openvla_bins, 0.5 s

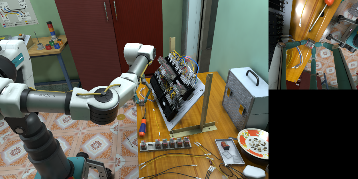R 27 64 1026, 11 81 57, -99 5 11, 19, tips 0 -30 200, 8 5 200, -7 5 200. Base. Camera 672, -11 -81 -57

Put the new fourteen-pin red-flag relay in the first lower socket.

126 114 118 128 128 128 7 128 128 128 128 128 128 128 128 128 128 128 128
